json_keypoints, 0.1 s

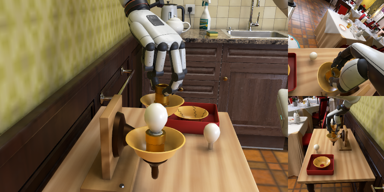R 521 406 186, 0 0 -100, -85 53 0, 30, tips 22 40 176, 34 91 178, 9 92 177, -14 61 80, -31 59 72. Camera 332 1119 413, 30 -90 -33, -95 -32 1
{"arm": {"points": [520.7, 406.3, 306.4, 542.3, 392.8, 186.5, 499.9, 419.2, 186.3], "thumb": [21.7, 40.2, 176.4], "index": [34.0, 90.7, 178.0], "middle": [9.1, 92.1, 177.3], "ring": [-14.3, 61.1, 79.6], "little": [-31.0, 59.3, 72.3]}}

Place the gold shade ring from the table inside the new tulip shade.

{"arm": {"points": [520.9, 406.8, 301.3, 536.4, 397.1, 181.4, 506.5, 415.7, 181.2], "thumb": [22.9, 61.3, 170.4], "index": [32.2, 80.0, 175.0], "middle": [8.8, 81.1, 173.1], "ring": [-14.5, 61.5, 79.3], "little": [-30.4, 59.2, 72.4]}}
